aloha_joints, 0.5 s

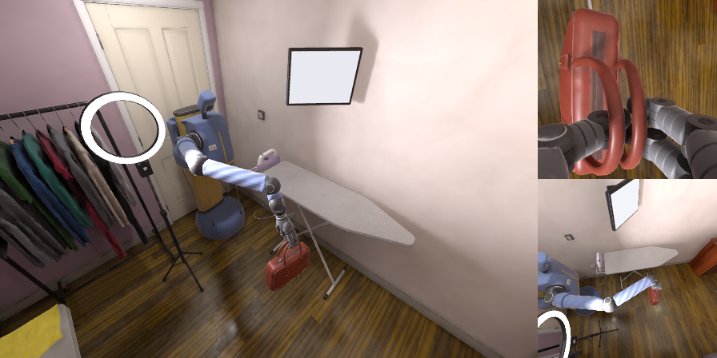R joints 105 27 -114 51 -63 10 135, 1139 -371 893, 39 -1 -92, 88 -30 38, 0, tips 0 -8 176, 15 8 178, -15 4 176. Torso joints 528. Camera 1464 -1001 1839, -49 65 -59, 80 60 0
[1.824, 0.474, -1.988, 0.884, -1.101, 0.176, 2.355, 0.00, 0.000, -0.008, 0.176, 0.015, 0.008, 0.178, -0.015, 0.004, 0.176, 0.528]

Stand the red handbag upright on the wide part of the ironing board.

[1.962, 0.470, -2.002, 0.898, -1.155, 0.374, 2.064, 0.00, 0.000, -0.001, 0.173, 0.015, 0.002, 0.175, -0.015, -0.004, 0.171, 0.528]
